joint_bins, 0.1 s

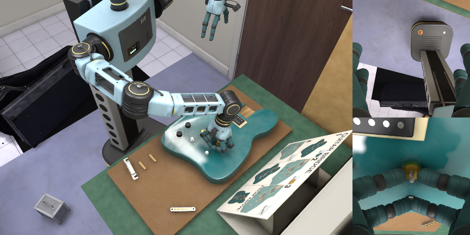R joints 92 17 -107 64 -89 88 -121, 558 -154 64, -5 -24 -97, 98 -21 0, 10, tips 19 -13 110, 19 13 109, -19 6 108, -19 -6 108. L joints 140 61 -110 123 -57 98 -30, 350 217 300, 0 0 -100, 0 -100 0, 112, tips 19 66 131, 19 -66 131, -19 -66 131, -19 66 131. Torso joints 700. Base. Camera 765 -709 1016, -34 50 -80, 85 53 -3

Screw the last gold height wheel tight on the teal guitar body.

126 127 132 121 136 131 165 0 128 128 128 128 128 128 128 128 128 128 128 128 128 128 128 128 128 128 128 255 128 128 128 128 128 128 128 128 128 128 128 128 128 128 128 128
